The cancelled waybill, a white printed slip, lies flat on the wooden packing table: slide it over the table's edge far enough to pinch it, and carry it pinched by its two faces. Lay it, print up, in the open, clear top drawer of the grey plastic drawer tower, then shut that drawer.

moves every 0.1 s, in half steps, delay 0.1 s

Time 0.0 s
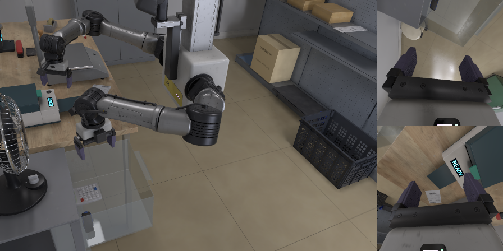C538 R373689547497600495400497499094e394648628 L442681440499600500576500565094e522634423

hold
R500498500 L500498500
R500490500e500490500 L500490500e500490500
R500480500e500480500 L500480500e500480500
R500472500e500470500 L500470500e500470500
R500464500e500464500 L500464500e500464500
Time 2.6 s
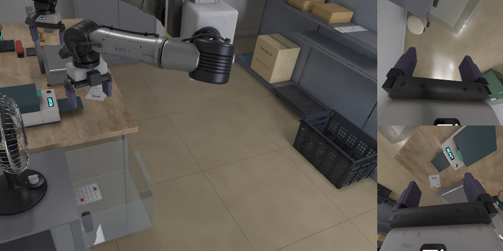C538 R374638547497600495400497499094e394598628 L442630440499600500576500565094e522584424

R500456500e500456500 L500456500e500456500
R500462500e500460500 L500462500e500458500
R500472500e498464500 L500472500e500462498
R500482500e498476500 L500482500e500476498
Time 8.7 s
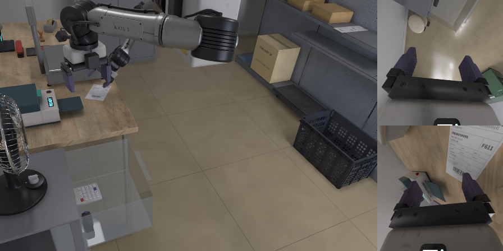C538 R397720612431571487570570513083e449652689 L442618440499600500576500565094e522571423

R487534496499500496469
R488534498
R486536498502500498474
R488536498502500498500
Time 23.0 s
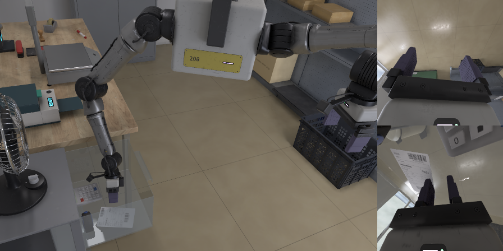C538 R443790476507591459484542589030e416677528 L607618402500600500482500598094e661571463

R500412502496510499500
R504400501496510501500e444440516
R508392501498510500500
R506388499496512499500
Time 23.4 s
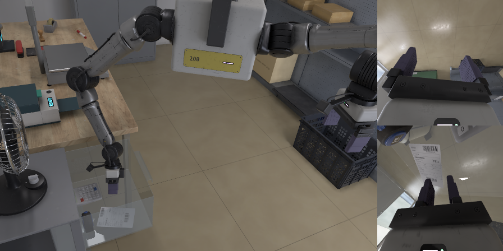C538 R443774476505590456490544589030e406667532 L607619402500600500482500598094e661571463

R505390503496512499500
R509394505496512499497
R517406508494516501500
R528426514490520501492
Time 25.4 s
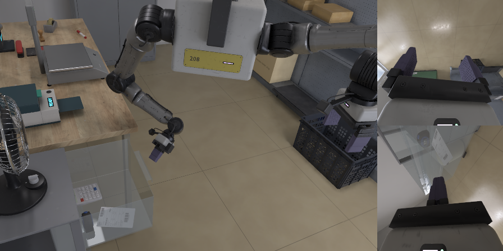C538 R482750502450561439539579547000e440685562 L607618402500600500482500598094e661571463

hold
R500500500
hold
R489500495
R476500489
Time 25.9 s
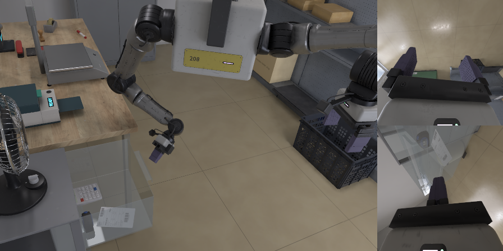C538 R482750502450561439539579547000e440685562 L607618402500600500482500598094e661571463

R463500481e469492484
R454500478
R441500472
R429500468
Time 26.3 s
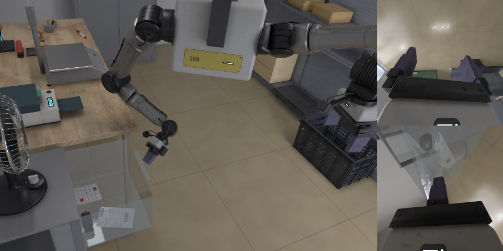C538 R474750498450562439539579548000e435684560 L607618402500600500482500598094e661571463

R416500462
R411500458
R411500458
R411500458e445468472
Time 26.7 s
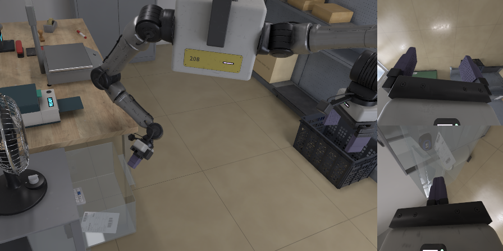C538 R458751490450562439539579548000e424679556 L607619402500600500482500598094e661571463

R411498458
R411498458
R411498460
R411498460
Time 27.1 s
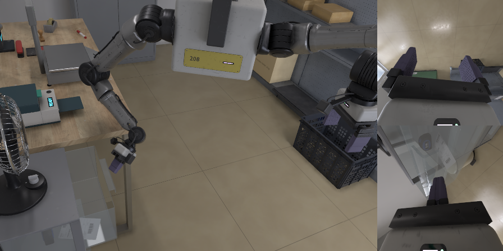C538 R439751481450562439540579548000e414672550 L607619402500600500482500598094e661571463

R413498460
R418498463
R431498468
R444498474
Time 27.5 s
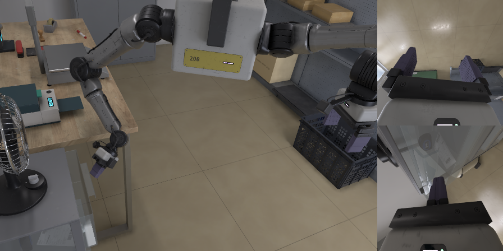C538 R422751473450562439539579548000e407666546 L607618402500600500482500598094e661571463

R459498482
R467500485
R476500489
R485500492
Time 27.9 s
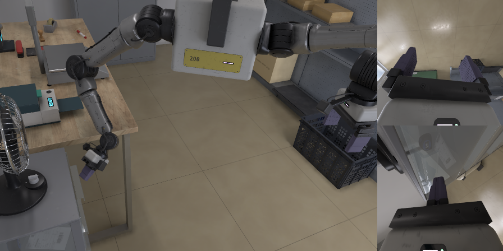C538 R414750469450562439539579547000e404663544 L607618402500600500482500598094e661571463

R493500497
hold
hold
R515494508500500500510e498498498
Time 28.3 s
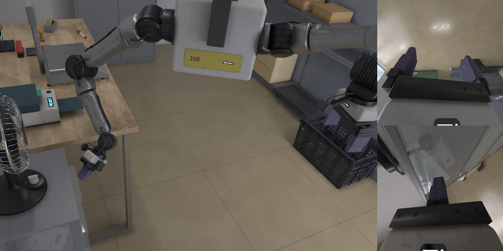C538 R413750469450562439539579547000e403663543 L607618402500600500482500598094e661571463

R535488517500500500527
R550480523
R559476528500500500540
R556468526500500500540
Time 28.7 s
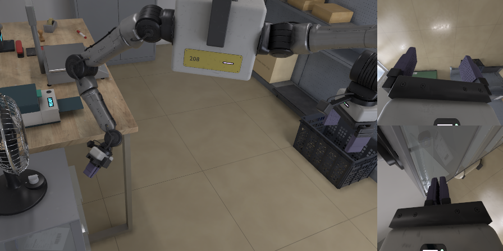C538 R419748472450562439539579547004e403663544 L607619402500600500482500598094e661571463

R552462525500500500540
R550460523500500500540
R550460523500500500540
R548462521500500500540
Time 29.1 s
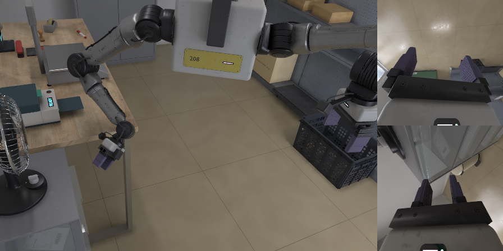C538 R432739478450562440539579548044e404663548 L607618402500600500482500598094e661571463

R543464520500500500540
R532472514500500500536
R522482509
R511492505
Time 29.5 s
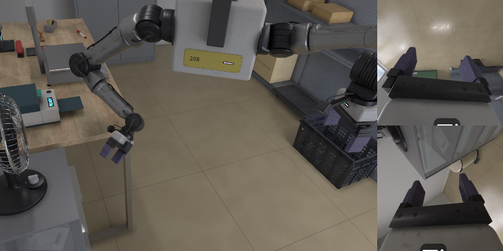C538 R440732482450562440539579548080e405663551 L607618402500600500482500598094e661571463

hold
hold
hold
hold
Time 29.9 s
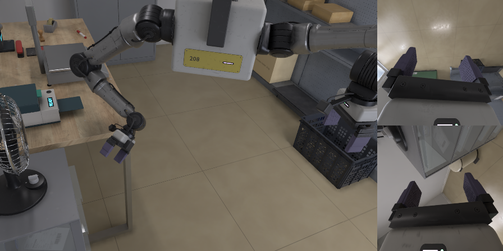C538 R441732482450562440539579548094e405663551 L607618402500600500482500598094e661571463

hold
hold
hold
hold
